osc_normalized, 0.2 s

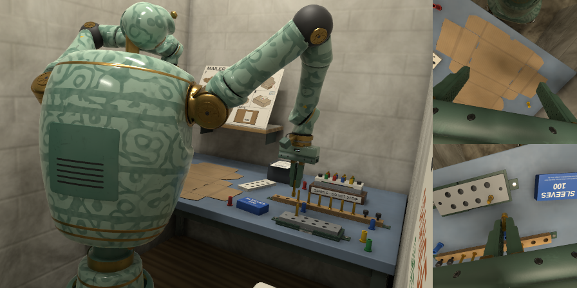R 231 -482 913, 1 1 -100, 31 95 1, 7. L 349 -15 1093, 0 0 -100, 0 100 0, 110. Base. Camera -804 -455 1203, 96 21 -18, 23 -97 7

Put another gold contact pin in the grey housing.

[-0.242, -0.021, -0.047, 0.000, 0.000, 0.000, 1.00, 0.000, 0.000, 0.000, 0.000, 0.000, 0.000, -1.00, 0.000, 0.000, 0.000]
